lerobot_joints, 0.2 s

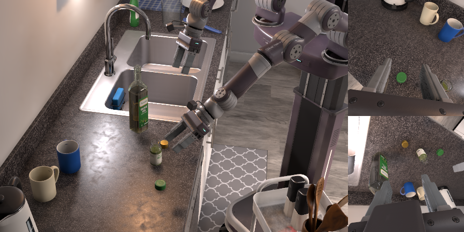R joints -9 29 12 95 0 20 -161, 565 -111 309, 39 6 -92, 14 98 12, 59. L joints -4 58 50 19 89 7 86, 750 112 186, 78 -18 -59, -22 -97 0, 54. Torso joints 940. Camera 1500 1155 1189, -48 -67 -57, -82 57 2
{"right_j1.pos": -8.9, "right_j2.pos": 28.5, "right_j3.pos": 12.3, "right_j4.pos": 95.2, "right_j5.pos": -0.5, "right_j6.pos": 20.3, "right_j7.pos": -161.4, "right_grip.pos": 63, "left_j1.pos": -4.2, "left_j2.pos": 57.8, "left_j3.pos": 49.6, "left_j4.pos": 19.1, "left_j5.pos": 89.2, "left_j6.pos": 7.0, "left_j7.pos": 85.6, "left_grip.pos": 58, "t1.pos": 939.7}

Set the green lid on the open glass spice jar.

{"right_j1.pos": -9.0, "right_j2.pos": 28.4, "right_j3.pos": 12.2, "right_j4.pos": 95.0, "right_j5.pos": -0.6, "right_j6.pos": 20.8, "right_j7.pos": -161.2, "right_grip.pos": 63, "left_j1.pos": -4.2, "left_j2.pos": 57.2, "left_j3.pos": 49.7, "left_j4.pos": 19.5, "left_j5.pos": 88.7, "left_j6.pos": 7.0, "left_j7.pos": 86.2, "left_grip.pos": 58, "t1.pos": 933.9}
